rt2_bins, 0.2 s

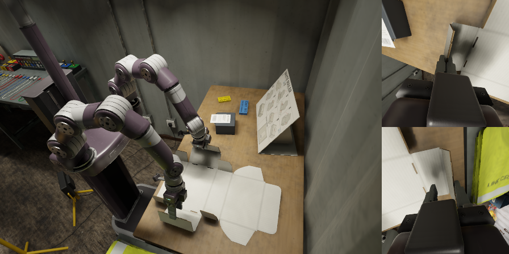R 458 -211 100, -1 -30 -95, -3 -95 30, 45. L 475 142 114, 1 33 -94, -4 -94 -33, 7. Base. Camera 754 -542 928, -33 66 -67, 93 33 -13

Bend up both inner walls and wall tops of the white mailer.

0 128 126 124 131 129 127 135 128 138 118 123 128 128 137 128 128 128
